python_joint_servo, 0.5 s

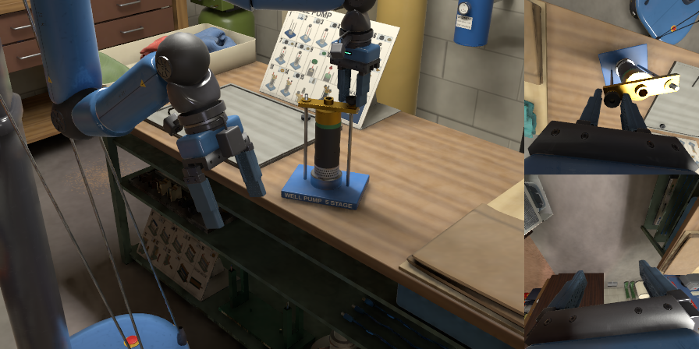R joints 54 -7 133 2 -105 -5, 293 -495 288, 24 -27 -93, 75 66 0, 94. L joints -27 51 39 0 -90 61, 637 -63 246, 0 0 -100, -57 82 0, 35. Torso joints 840. Base. Camera 156 -1302 794, 19 85 -49, 97 -23 -2
right.servo_j([0.942, -0.126, 2.323, 0.036, -1.827, -0.081])
right.gripper.move(0.094)
left.servo_j([-0.464, 0.891, 0.685, -0.002, -1.579, 1.068])
left.gripper.move(0.035)
torso.move(0.840)
base.move(0.000, 0.000, 0.000)

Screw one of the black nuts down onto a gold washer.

left.servo_j([-0.463, 0.881, 0.707, 0.000, -1.584, 2.160])
